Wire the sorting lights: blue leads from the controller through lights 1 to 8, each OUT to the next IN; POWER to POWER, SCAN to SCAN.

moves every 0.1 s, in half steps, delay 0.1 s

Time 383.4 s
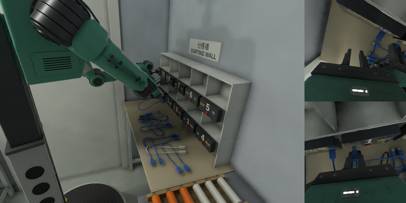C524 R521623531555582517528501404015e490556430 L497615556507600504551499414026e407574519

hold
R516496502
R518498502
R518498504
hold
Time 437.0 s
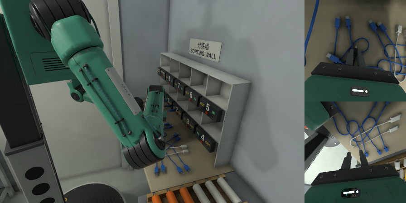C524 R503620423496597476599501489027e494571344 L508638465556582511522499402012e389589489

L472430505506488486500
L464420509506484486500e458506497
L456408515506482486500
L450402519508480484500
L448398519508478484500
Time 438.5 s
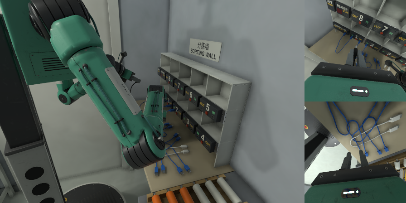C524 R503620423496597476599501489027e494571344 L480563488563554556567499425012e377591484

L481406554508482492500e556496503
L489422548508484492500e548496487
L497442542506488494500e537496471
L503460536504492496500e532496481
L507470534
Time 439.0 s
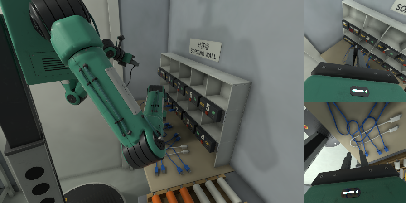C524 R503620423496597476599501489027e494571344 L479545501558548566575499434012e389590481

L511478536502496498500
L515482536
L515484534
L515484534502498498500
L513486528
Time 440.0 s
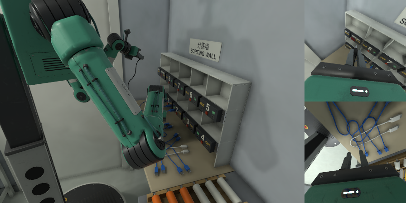C524 R503620423496597476599501489027e494571344 L485540513557546568577499436012e398588486

hold
hold
hold
hold
L496498502
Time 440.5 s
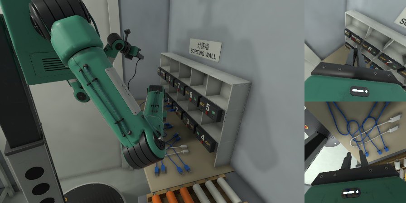C524 R503620423496597476599501489027e494571344 L485540513557546568577499436012e398588486

hold
hold
L496498500
hold
hold
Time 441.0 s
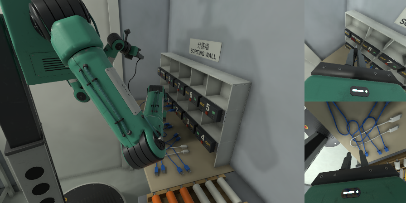C524 R503620423496597476599501489027e494571344 L485539513557546568577499436012e398588486

hold
hold
hold
hold
hold
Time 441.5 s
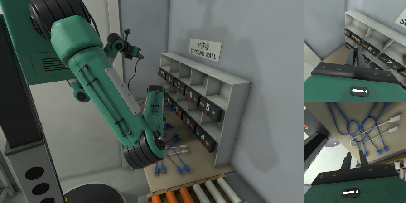C524 R503620423496597476599501489027e494571344 L485540513557546568577499436012e398588486

hold
hold
hold
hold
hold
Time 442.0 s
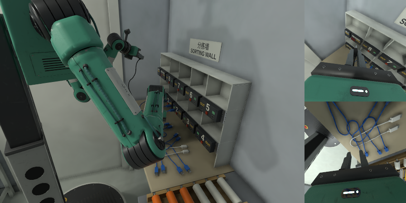C524 R503620423496597476599501489027e494571344 L485540513557546568577499436012e398588486

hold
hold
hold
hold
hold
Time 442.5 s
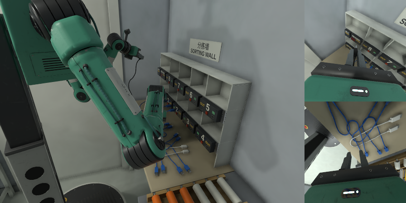C524 R503620423496597476599501489027e494571344 L485540513557546568577499436012e398588486

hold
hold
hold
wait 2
L498508506
L498520514
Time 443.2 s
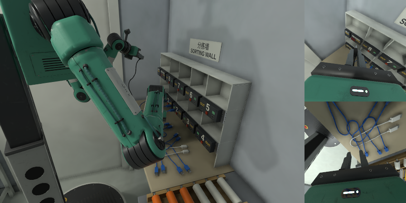C524 R503620423496597476599501489027e494571344 L485540513557546568577499436012e397588486

L498530522e468504517
L499536528e462506521
L495544534e454506521
L489548540e448508521
L481554548e436506523
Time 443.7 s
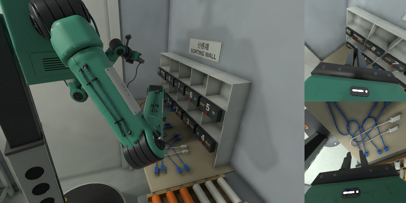C524 R503620423496597476599501489027e494571343 L485549520557546568577499436012e386589491

L477560556e429504528
R498498500 L473564561e427500528
L473562561e431498527
L475562559e435494525
L477564558e441492525
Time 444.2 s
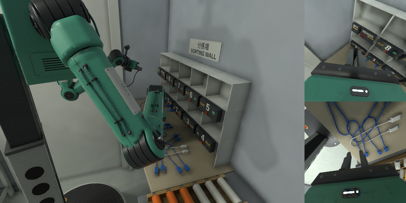C524 R503620423496597476599501489027e494571343 L480565535557546568577499436012e368589497

L479564556498500500500e447490525
L479566558498502502500
L481566558498502502500
L483568556496504504500
L489566556
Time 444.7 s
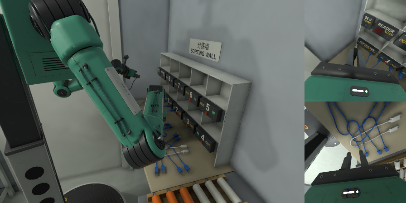C524 R503620423496597476599501489027e494571344 L475583551557548567576499436012e355586504

L493568558496504504500
L499570554494506506500e491486538
L505570552490508508500e501482550
L513570548488512510500
L521572546486514512500
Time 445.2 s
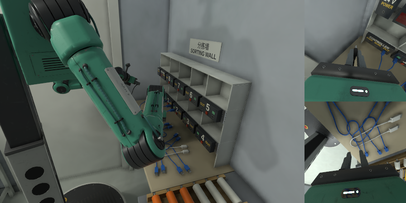C524 R503620423496597476599501489027e494571344 L475602565558555561573499431012e354582514

L525572541486514512500
L529572539488514512500
L533572531488514514500
L533570523488516514500
L534568517488518514500
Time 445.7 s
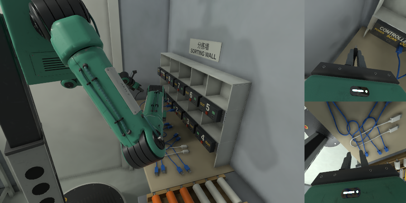C524 R503620423496597476599501489027e494571343 L484622576557568546563499423012e364578526

L536566511488518514500
L534560507490518514500
L528554505490516512500
L518542506492510510500
L510534502494506510500
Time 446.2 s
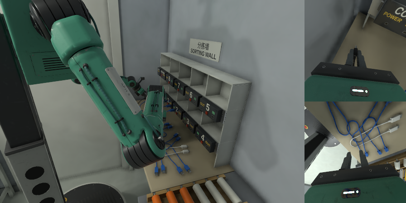C524 R503620423496597476599501489027e494571343 L493638579554578531551498414012e378573533

L506526500496504508500
L502520500496504506500
L500510500
L500504500500502502500
hold
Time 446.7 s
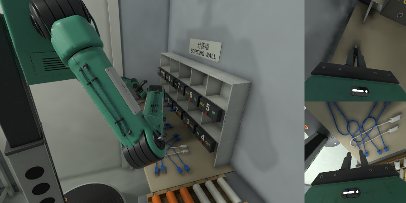C524 R503620423496597476599501489027e494571343 L494644579551582527548498412012e382572533

hold
L498500498
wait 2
L508500502498502500500
L516500506498504500500
L522500508500504500500
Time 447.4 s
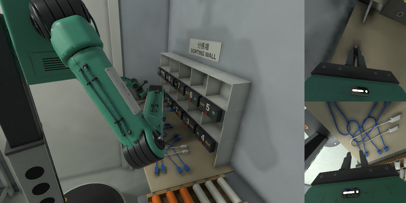C524 R503620423496597476599501489027e494571343 L495644580551582526547498412012e385571534

L520500508500504500514
L514500504
hold
hold
hold
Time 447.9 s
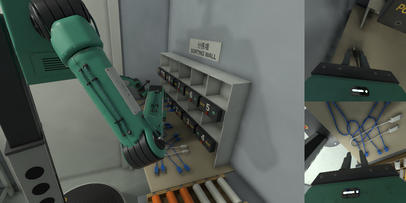C524 R503620423496597476599501489027e494571343 L499645581552582525545498411026e388571534

hold
R492498508504496498500 L498488498
R486498520508492498500 L494474496500500502500
R473500541514488500500 L482460488498494506500e478494512
R463500557520486500500 L466454479494486510500
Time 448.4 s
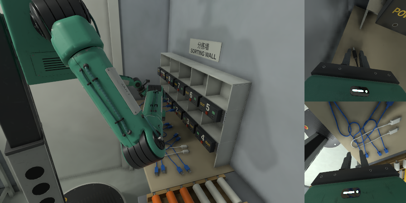C524 R501620426498598480600501493027e494572345 L498641581551583525546499411026e385570536

R459498565522484500500 L449460469490478516500
R459498567522484500500 L443470461486474520500
R462498573520482500500 L439478455484472520500
R464498577520482502500 L439482451484472520500
R468498577520482504500 L443484451482472520500
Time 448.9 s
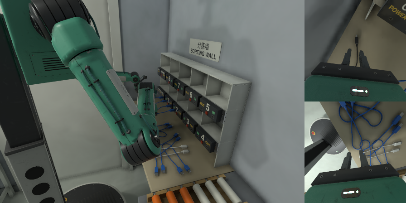C524 R491620444500600498600500508027e491576354 L485633572532592524563498423026e377572535

R470496573520484504500 L451484453480470520500
R469496571518486502500 L457486453480470520500
R471496571518486504500 L459486453478470518500
R471496571518484504500 L459486455478472516500
R471496571518486504500 L461486459478472514500
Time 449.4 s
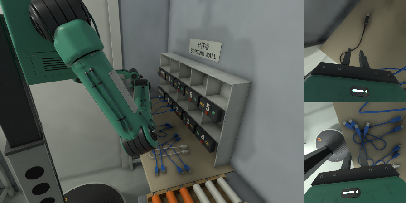C524 R484619464496599514598501522027e489579365 L472630560511599513582499442026e375574532

R471496571518486504500 L463488461476470515500
R473496571516486506500 L467486463476472513500
R474496573516484506500 L469486465474472513500
R474496575518484506500 L473488467474472511500
R474496575518484508500 L475488471474472509500
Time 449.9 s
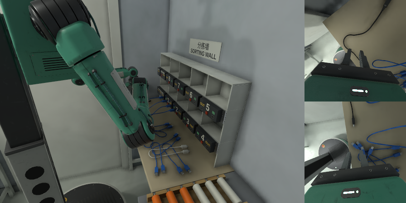C524 R477619483489595528593500535027e487580377 L463627551498600492594499465026e375576528

R474496575516484508500 L479488472474472509500
R474496577516484508500 L483488474474472507500
R476496577518486508500 L488488478474472505500e504504494
R476496577518484510500 L490488480472472503500e494494510
R476494577516484510500 L492490482472474503500e486486522
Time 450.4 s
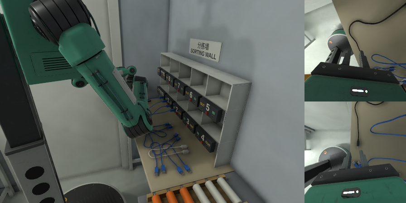C524 R470618504478589540587500549027e485579391 L459624545498595468600499491026e374578526

R478494574514484510500 L492490484474474501500e482486522
R479496568514486508500 L494490486476476501500e482490518
R485496550510490506500 L494492488482482500500e484492512
R489496528506494504500 L496494490488488498500e490494508
R496496510504498502500 Le496496506
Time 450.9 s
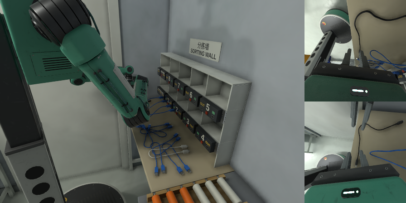C524 R465618522466582545581501559027e483577403 L457622542505586449599500511026e369575530

R500498500
hold
hold
hold
hold
R500498496 L502498496
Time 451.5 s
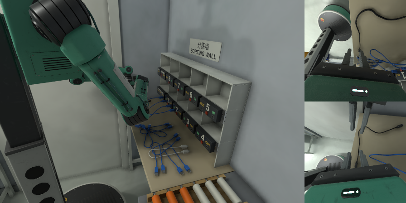C524 R465618523466582546580500559027e483577404 L457622541507585448599500512026e369575530

R500498494 L504496494
hold
hold
hold
B500499499
B496492490
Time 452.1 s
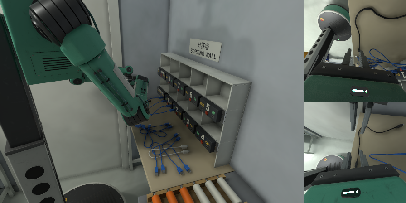C524 R465618522466582546580500559027e483577403 L458622541507585448599500512026e370575530

B490478475
B482464459
B478455448
B476452445
B477454447
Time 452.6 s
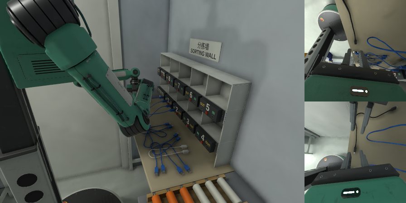C524 R481618494472582550587500549027e483577369 L476622514500585448600500499026e389575512

B482464458
L494502510 B489478473
hold
hold
hold
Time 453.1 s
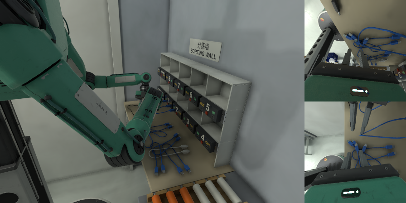C524 R490617470477581553592500539027e480577351 L487622490494585448599500489026e399575501

hold
hold
hold
hold
hold
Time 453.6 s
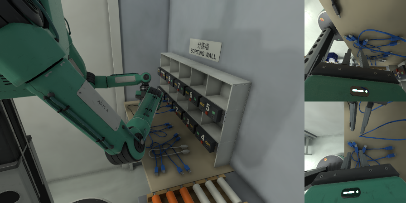C524 R490618470477582553592500539027e480577351 L487622490494585448599500489026e399575500

hold
hold
R498510494 L496498492498498500512
R498526490 L494500488496496500500
R500550490 L494502486492492500500
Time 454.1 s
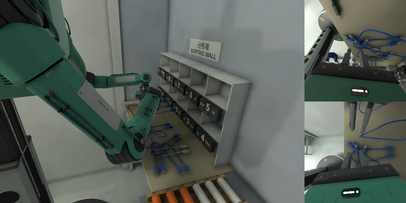C524 R490619471477582553592500539027e479577350 L487622490495585447599500490038e398576500

R500564492 L496500488488488500500
R500556496 L496500492488488500500
R500536496 L498500494490490500500
R500516498
L498496496498498500500
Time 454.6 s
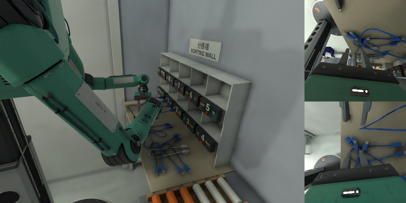C524 R490632470477582553592501539027e477579351 L486623488500579439600499499038e396577498

R498500498 L498496498
hold
hold
hold
R498504502504500502500
R498510510508498502500
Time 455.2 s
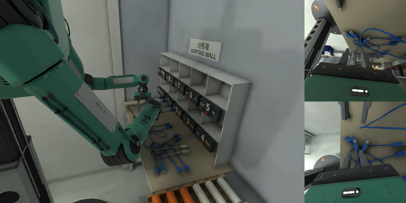C524 R490633470477582553592500539027e476579351 L486623488500579439600500499038e396577498

R496518516510498504500
R492522520510498504500
R492526518506498502500
R492524516
R492518512
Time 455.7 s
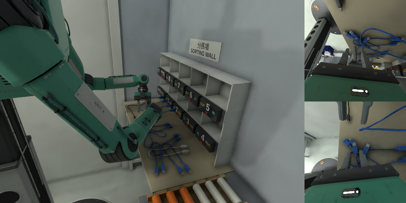C524 R489639475474577558591500541027e474578356 L486622488500579439600500499038e396577498

R492514508
hold
R498504498
hold
R500504496500500500474
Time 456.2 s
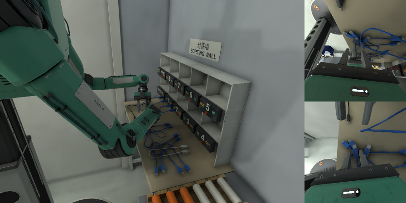C524 R488641477474577558591500541026e473578358 L486622488500579439600499499038e396577498

hold
hold
R500500496498500500500
hold
hold
